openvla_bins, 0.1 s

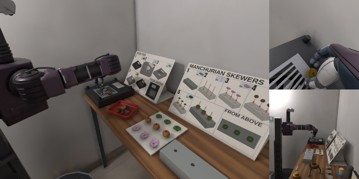R -258 -23 1032, 5 90 44, -76 -25 59, 33, tips 10 14 105, 20 59 105, 5 59 105, -8 34 56, -18 33 50. Base. Camera 491, -5 -90 -44

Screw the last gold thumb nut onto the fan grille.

133 128 129 128 128 128 80 129 129 128 128 128 128 128 128 128 128 128 128 128 128 128 128 128 128
